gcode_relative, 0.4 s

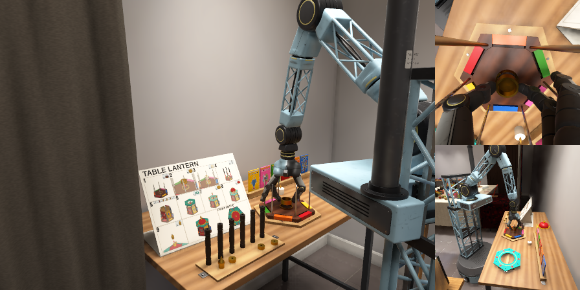R 565 89 871, 0 0 -100, 58 81 0, 42, tips 0 -34 176, 30 96 176, 0 31 178, -30 96 176. Base. Camera -551 699 1377, 94 -26 -21, -27 -96 -2

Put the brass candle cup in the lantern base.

G91 G1 X-0.1 Y-0.9 Z-7.2 A0.0 B0.0 C0.0 S26.7
